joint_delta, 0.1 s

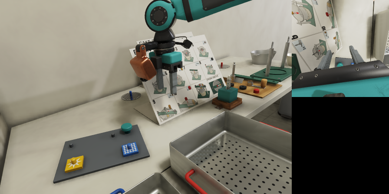R joints 18 1 101 0 78 -49, 636 -186 136, -1 -1 -100, -52 86 0, 56. Camera 712 349 343, 0 -92 -40, -99 5 -11

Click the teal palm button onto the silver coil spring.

R469552450503494531500
